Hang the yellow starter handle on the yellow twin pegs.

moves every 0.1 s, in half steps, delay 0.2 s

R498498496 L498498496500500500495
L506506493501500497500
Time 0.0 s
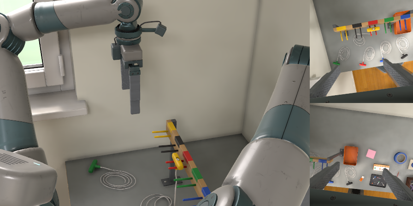C531 R561640397500600500523500403128e521590324 L482645495500600500524500403128e400597494

L520520486503500492489
L540544477506500484500
L561566465506498475488
L577582457508498470500
L588592452508498465489
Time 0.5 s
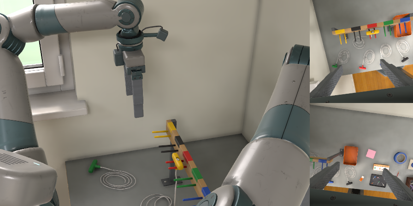C531 R561640397500600500523500403128e521590324 L488651493506600502524501403100e400599495

L590594451509498463500
L589592449509498463496
L576578455507500468500
L558562464505500473500
L537538476
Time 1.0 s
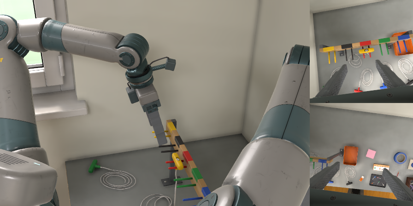C531 R561640397500600500523500403128e521590324 L505670484529595509526501403085e403600498

L519520484
L507506492
hold
L498498496499500498500
hold
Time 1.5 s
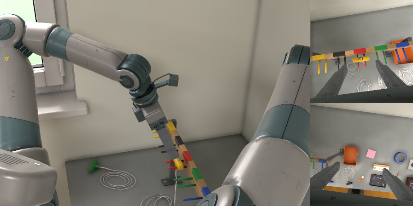C531 R561640397500600500523500403128e521590324 L510675481536593510526500403085e406600499

hold
L507514501
L515530504502500499500
L523550507
L528560507
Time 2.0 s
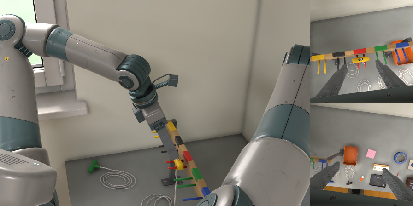C531 R561640397500600500523500403128e521590324 L511677481536593510526500403085e407601500

L525560506
L520554504
L517546503
L512538501
L509524500
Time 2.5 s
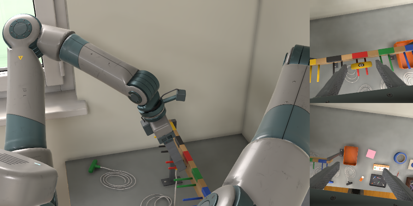C531 R561640397500600500523500403128e521590324 L516689483536593510526500403085e415601502

L504512498
hold
L498498496500500500464
hold
hold
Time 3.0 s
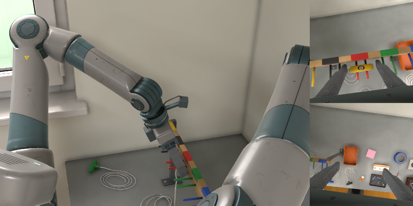C531 R561640397500600500523500403128e521590324 L518693483536593510526500403076e417602503

hold
hold
L492488497
L487482495
L487480495
hold
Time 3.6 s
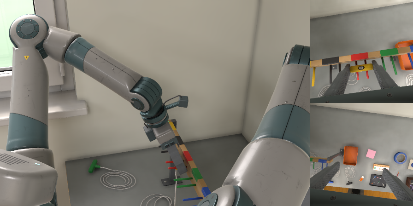C531 R561640397500600500523500403128e521590324 L517692483536593510526500403064e416602502

hold
hold
hold
L498498496
Le503496496
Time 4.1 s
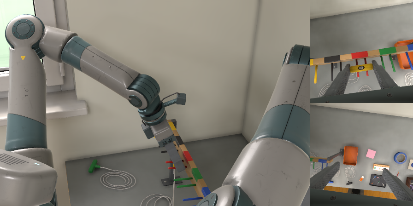C531 R561640397500600500523500403128e521590324 L516690483536593510526500403064e415602502

hold
hold
L481498493
L462498489
L436498486
L418496490
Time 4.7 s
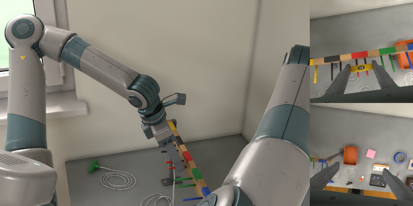C531 R561640397500600500523500403128e521590324 L515690482536593510526500403064e413602502

L416496518
L422498550e401564520
L436500584e407574524
L446500605e418572519
L453500615501498502500e431564513
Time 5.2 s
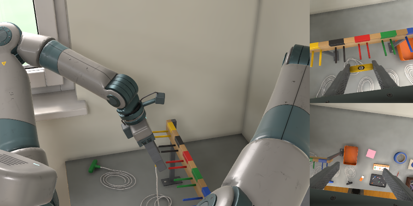C531 R561640397500600500523500403128e521590324 L500690486537592509525500403064e394613505

L457498620e443552505
L466498616e460538504
L480498607
L506498583
L529498557
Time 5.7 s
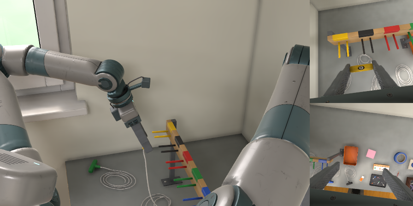C531 R561640397500600500523500403128e521590324 L492690509537593509526499403064e382624507

L545498534
L552498522
L554500516
L553502514
L545508512
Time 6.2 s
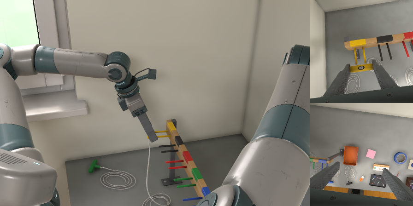C531 R562640397500600500523500403128e521590324 L499690519536593510526500403064e391625512

L534512506
L519510502
hold
hold
hold
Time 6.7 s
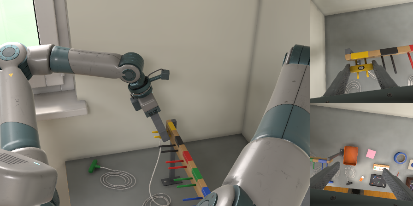C531 R561640397500600500523500403128e521590324 L507693521536593510526500403064e397627515

hold
hold
hold
hold
L497494495
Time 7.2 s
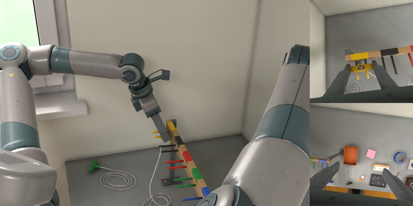C531 R561640397500600500523500403128e521590324 L507693522536593510526500403064e397627515

hold
hold
hold
hold
L498498496500500500521
hold
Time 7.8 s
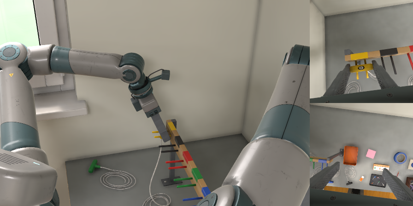C531 R561640397500600500523500403128e521590324 L507692521536593510526500403064e397627515

hold
hold
L495490498
L489474496
L479450492
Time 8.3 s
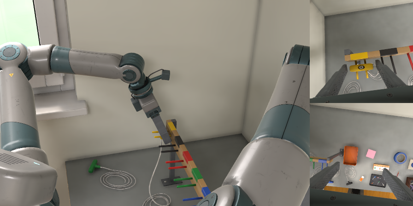C531 R561640397500600500523500403128e521590324 L507692521536593510526500404085e397626515

L468422489
L460402486
L457394485
L460400486
L468420489e479472475
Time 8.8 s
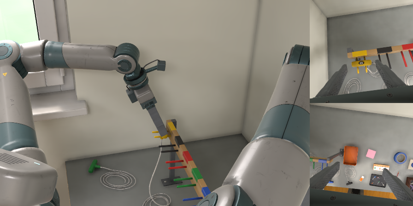C531 R561640397500600500523500403128e521590324 L502680520537593510526500404085e392622510

L479444492500500500500
L487470495
hold
L496494497
hold
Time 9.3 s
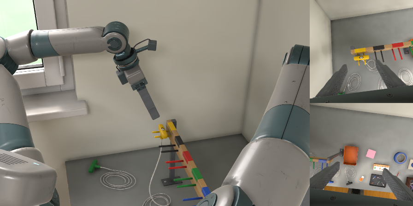C531 R561640397500600500523500403128e521590324 L497667519537593510526500403085e388618507

hold
hold
hold
hold
hold
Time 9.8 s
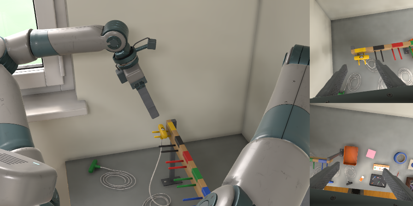C531 R561640397500600500523500403128e521590324 L497667519536593510526500403085e388618507

hold
hold
hold
hold
hold
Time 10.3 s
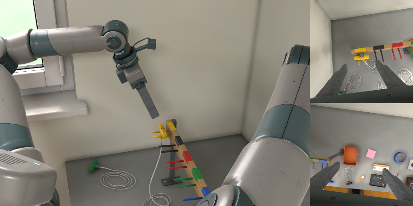C531 R561640397500600500523500403128e521590324 L497667519536593510526500403085e388618507

done
